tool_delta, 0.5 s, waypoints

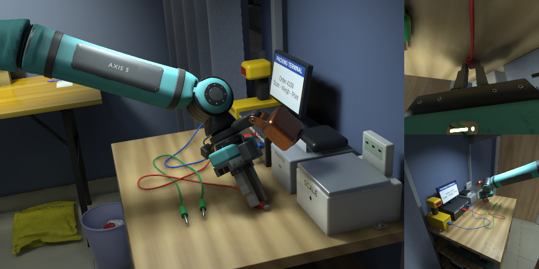R 68 499 889, 36 84 -40, 60 11 79, 17. Camera 1338, -3 37 93, 100 9 0

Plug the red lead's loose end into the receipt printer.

R504498503489500507496
